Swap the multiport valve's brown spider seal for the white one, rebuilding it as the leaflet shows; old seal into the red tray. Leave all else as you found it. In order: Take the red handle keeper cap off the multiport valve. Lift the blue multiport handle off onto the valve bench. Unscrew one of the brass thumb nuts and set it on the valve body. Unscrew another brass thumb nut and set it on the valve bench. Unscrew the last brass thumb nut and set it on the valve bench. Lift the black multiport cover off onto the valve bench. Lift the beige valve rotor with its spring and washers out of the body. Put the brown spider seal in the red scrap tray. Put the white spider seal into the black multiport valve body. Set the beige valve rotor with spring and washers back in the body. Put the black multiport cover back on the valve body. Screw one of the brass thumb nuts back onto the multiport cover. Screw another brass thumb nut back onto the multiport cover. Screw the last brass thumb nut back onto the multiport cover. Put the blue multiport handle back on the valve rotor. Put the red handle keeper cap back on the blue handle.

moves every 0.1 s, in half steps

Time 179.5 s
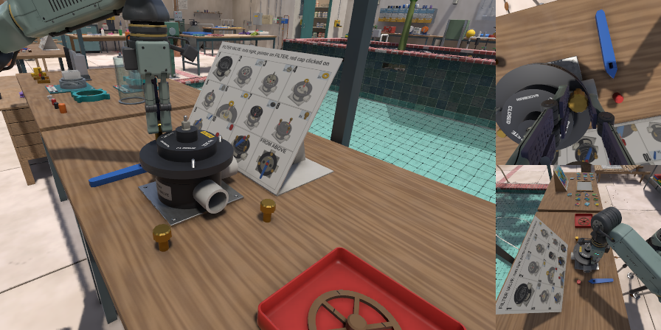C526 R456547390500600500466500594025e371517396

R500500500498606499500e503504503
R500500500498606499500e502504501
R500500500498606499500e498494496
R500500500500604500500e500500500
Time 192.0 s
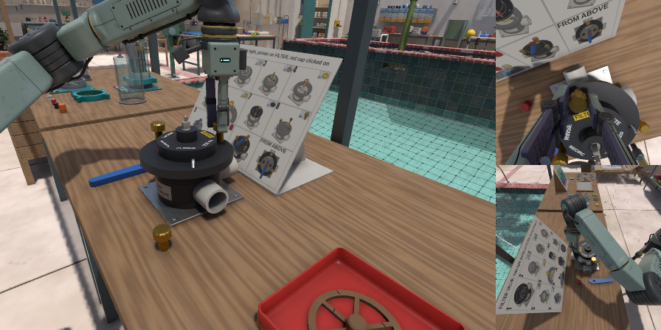C526 R487546391500600500530500405025e404520400

hold
hold
R500500500500454500512
R500500500500408500500
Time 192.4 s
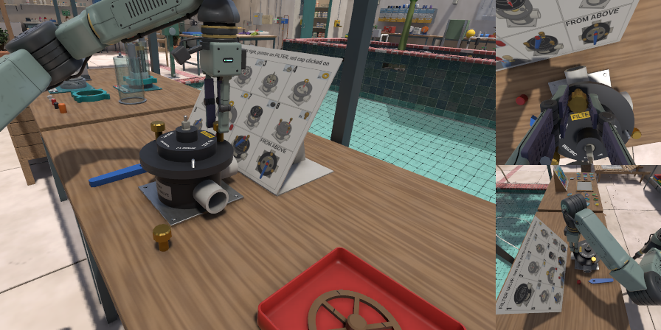C526 R487547391500600500551500414028e403519400

R500500500500392500500
R500500500500390500500
R499498502500388500500
R499498502500390500500e487460481
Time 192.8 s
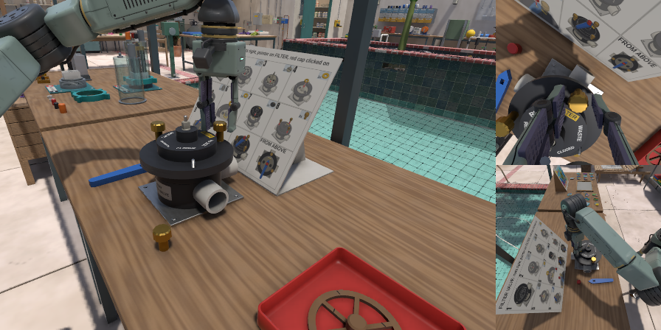C526 R487546391500600500598500480037e401512397

R500500500500390500500e492474488
R500500500500390500500e497490495
R500502500500388500500e498498499
R500500500500390500500e498498499
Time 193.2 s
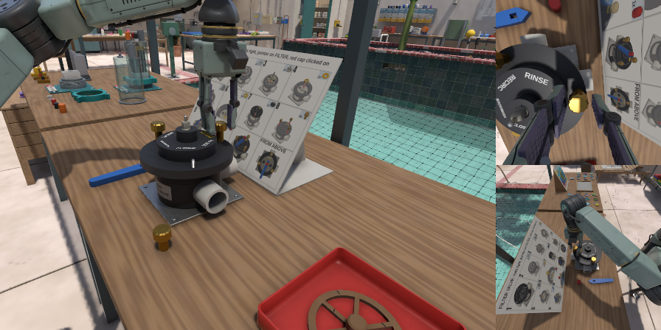C526 R487547391500600500581500559037e400509395

R500500500500388500500e502506504
R500500500500390500500
R500500500500390500500e500500500
R500498500502390501500e502506501
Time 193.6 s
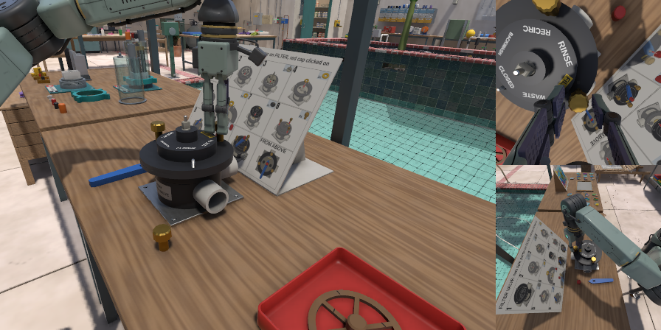C526 R487546391500600500522500598037e399508395

R502500501500388500500e505508504
R500500500500392500500e498498499
R500500500500388500500e498498499
R500500500502390501500e500504503
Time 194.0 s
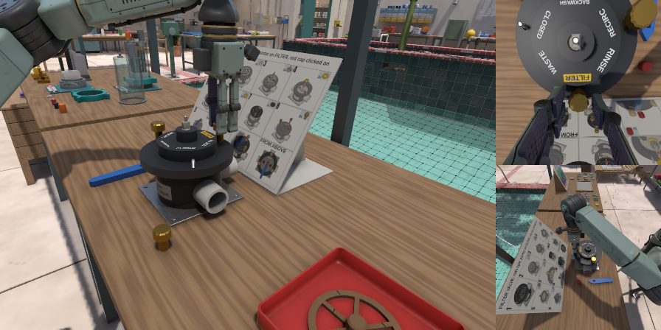C526 R487546391500600500441500581037e400509395

R500500500500390500500e502502501
R500500500500388500500e500500500
R500500500500390500500e498496499
R500500500500388500500e500498500
